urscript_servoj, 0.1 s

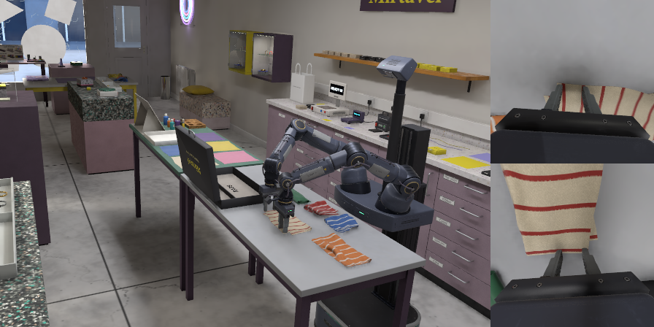R joints 14 60 35 75 -56 67 -50, 577 -153 864, 0 0 -100, 100 -5 0, 38. L joints -12 68 2 53 -24 66 19, 631 69 864, 1 0 -100, -9 -100 0, 38. Torso joints 519. Base. Camera 1661 1728 1774, -43 -85 -30, -90 43 4
servoj([0.2389, 1.0394, 0.6098, 1.3051, -0.9709, 1.1762, -0.8783]) # right
rq_move(167) # right
servoj([-0.2115, 1.1796, 0.0347, 0.9194, -0.4123, 1.1492, 0.3300]) # left
rq_move(166) # left
set_torso([0.519])
set_base([0.000, 0.000, 0.0000])

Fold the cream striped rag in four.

servoj([0.2388, 1.0470, 0.6065, 1.3015, -0.9731, 1.1727, -0.8791]) # right
servoj([-0.2097, 1.1866, 0.0346, 0.9152, -0.4124, 1.1481, 0.3268]) # left
